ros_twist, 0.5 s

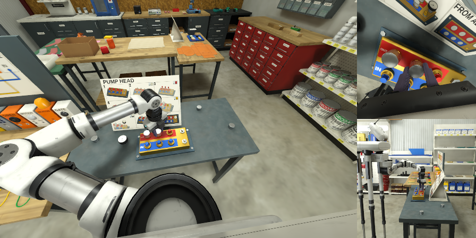R 615 53 82, 0 0 -100, 66 -75 0, 32. Base. Head -7 50. Camera 247 -10 607, 64 -8 -76, -12 -99 0

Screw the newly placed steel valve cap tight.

twist: {linear: {x: 0.000, y: -0.002, z: 0.000}, angular: {x: 0.01, y: 0.01, z: -2.02}}
gripper: {position: 0.044}
cmd_vel: {linear: {x: 0.000, y: 0.000}, angular: {z: 0.000}}
head: {pan: 0.00, tilt: 0.00}
